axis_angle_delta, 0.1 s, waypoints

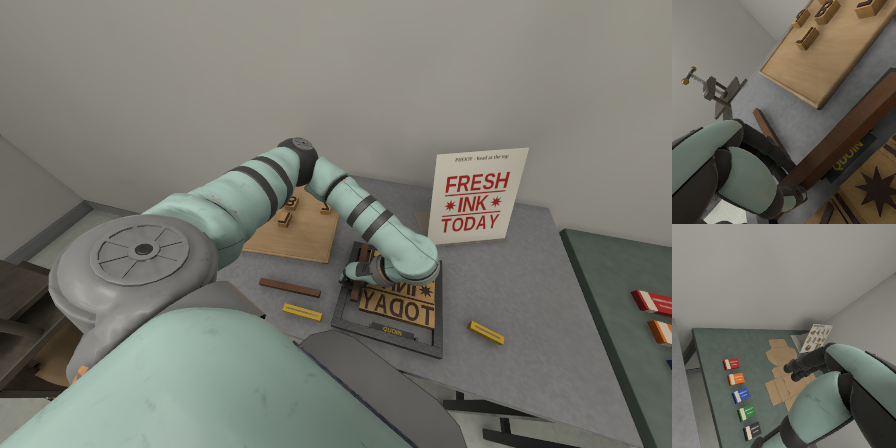R 398 -305 1459, 0 0 -100, 77 -64 0, 81, tips 13 -10 103, 18 89 104, 3 90 105. L 279 142 943, -4 -2 -100, 34 -94 0, 12, tips 12 -27 104, 17 -51 105, 4 -51 105. Base. Head 35 50. Camera 73 44 1472, 49 37 -79, 58 -81 -2

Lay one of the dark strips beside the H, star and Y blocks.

right position: 0.0 0.1 0.0; rotation: -0.63 -0.56 0.53 0.3
left position: 0.0 0.0 -1.2; rotation: 0.04 0.08 -1.00 1.6; gripper: 0.0; thumb: 0.0 -1.2 -0.4; index: 0.0 0.8 -0.3; middle: 0.0 0.4 -0.2
base: 0.0 0.0 0.0
head: -0.8 -0.6
